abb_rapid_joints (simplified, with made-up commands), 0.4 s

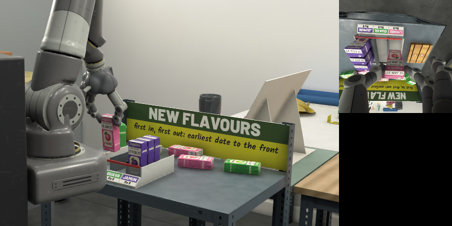R joints -10 15 41 122 -47 38 -40, 437 353 185, 33 13 -94, -32 95 2, 44, tips 0 -37 176, 30 95 176, 0 31 178, -30 95 176. Torso joints 883. Base. Camera -526 -1129 560, 62 76 -20, 78 -63 3
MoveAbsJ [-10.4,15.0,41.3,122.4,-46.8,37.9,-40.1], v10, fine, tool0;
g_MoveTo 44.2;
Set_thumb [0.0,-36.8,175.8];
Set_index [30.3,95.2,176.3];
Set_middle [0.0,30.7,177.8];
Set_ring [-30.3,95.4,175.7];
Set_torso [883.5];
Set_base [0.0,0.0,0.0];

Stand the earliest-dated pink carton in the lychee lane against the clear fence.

MoveAbsJ [-9.3,19.7,42.3,120.3,-43.7,41.9,-46.2], v80, fine, tool0;
g_MoveTo 29.7;
Set_thumb [0.0,-23.6,172.8];
Set_index [30.3,95.4,176.2];
Set_middle [0.0,10.9,172.0];
Set_ring [-30.3,95.9,175.7];
Set_base [-0.1,0.0,0.0];
